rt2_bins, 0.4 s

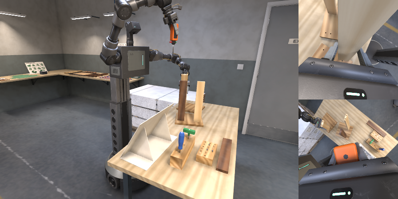R 540 -37 734, 20 38 -90, 88 -47 0, 42. L 427 367 211, 29 -54 -79, -89 -45 -2, 60. Base. Camera 1188 -1081 636, -61 73 -30, 76 64 1

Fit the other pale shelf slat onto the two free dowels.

0 128 128 128 128 128 128 181 148 74 127 86 111 135 140 128 128 128
